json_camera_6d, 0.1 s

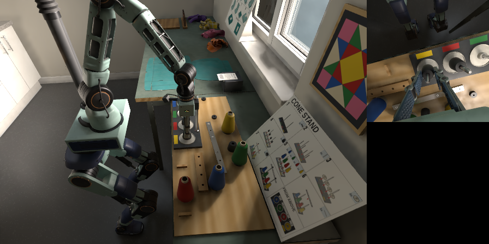R 15 39 919, 3 74 67, -6 -67 74, 35. Base. Camera 727, -3 -74 -67
{"arm": {"position": [0.015, 0.039, 0.919], "rotation": [-0.998, 0.060, -0.024, -0.058, -0.670, 0.740], "gripper": 0.035}, "base": [0.000, 0.000, 0.000]}

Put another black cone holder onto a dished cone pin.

{"arm": {"position": [0.015, 0.039, 0.919], "rotation": [-0.998, 0.059, -0.023, -0.057, -0.669, 0.741], "gripper": 0.051}, "base": [0.000, 0.000, 0.000]}
